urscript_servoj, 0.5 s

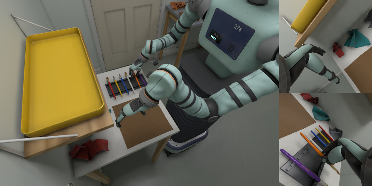R joints 0 27 -18 124 35 -91 57, 387 -229 62, 1 0 -100, 100 0 1, 5, tips 13 30 104, 17 48 105, 3 47 106. L joints 44 -2 -1 101 40 -129 58, 547 122 245, 0 0 -100, -100 0 0, 81, tips 13 10 103, 18 -89 104, 3 -90 105. Torso joints 305. Base. Camera 626 338 709, -26 -54 -80, -92 40 3
servoj([0.0033, 0.4789, -0.3107, 2.1577, 0.6028, -1.5907, 0.9875]) # right
rq_move(239) # right
set_thumb([0.013, 0.030, 0.104]) # right
set_index([0.017, 0.048, 0.105]) # right
set_middle([0.003, 0.047, 0.106]) # right
servoj([0.7663, -0.0343, -0.0256, 1.7601, 0.6977, -2.2519, 1.0201]) # left
rq_move(0) # left
set_thumb([0.013, 0.010, 0.103]) # left
set_index([0.018, -0.089, 0.104]) # left
set_middle([0.003, -0.090, 0.105]) # left
set_torso([0.305])
set_base([0.000, 0.000, 0.0000])

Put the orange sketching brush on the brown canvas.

servoj([0.0492, 0.3490, -0.3996, 2.1678, 0.5198, -1.7207, 1.0584]) # right
rq_move(255) # right
set_thumb([0.014, 0.041, 0.101]) # right
set_index([0.017, 0.042, 0.103]) # right
set_middle([0.003, 0.043, 0.104]) # right
servoj([0.7653, -0.0338, -0.0262, 1.7601, 0.6974, -2.2502, 1.0196]) # left
